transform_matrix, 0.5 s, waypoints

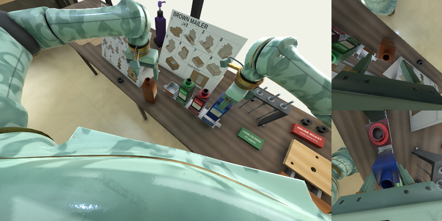R 393 -170 183, 0 0 -100, 88 -48 0, 58. L 443 175 196, 1 0 -100, 8 100 0, 80. Base. Camera 121 14 569, 42 10 -90, 22 -97 0
right matrix: 0.483 0.875 0.000 0.393 0.875 -0.483 -0.002 -0.170 -0.002 0.001 -1.000 0.183; gripper: 0.058
left matrix: -0.997 0.078 0.006 0.443 0.078 0.997 -0.003 0.175 -0.006 -0.003 -1.000 0.196; gripper: 0.080
base: 0.000 0.000 0.000

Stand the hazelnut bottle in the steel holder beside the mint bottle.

right matrix: 0.484 0.875 0.000 0.392 0.875 -0.484 -0.001 -0.170 -0.001 0.001 -1.000 0.153; gripper: 0.048
left matrix: -0.998 0.069 -0.005 0.443 0.069 0.998 0.003 0.175 0.006 0.003 -1.000 0.131
